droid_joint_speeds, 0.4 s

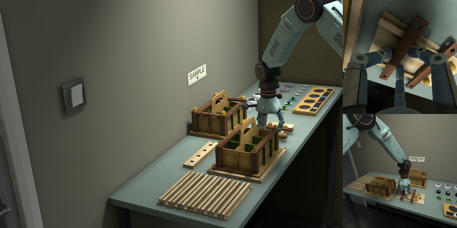R joints 33 38 100 7 36 58, 412 -280 26, 0 0 -100, -11 -99 0, 35, tips 0 -25 147, 22 13 146, -22 13 147. Torso joints 272. Base. Camera 14 1422 772, 40 -85 -35, -91 -40 -8

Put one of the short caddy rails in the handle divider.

[0.00, 0.00, 0.00, 0.00, 0.00, 0.00, 0.82, 0.000, 0.013, 0.000, -0.010, -0.005, 0.000, 0.009, -0.005, -0.001, 0.000, 0.000, 0.000, 0.000]
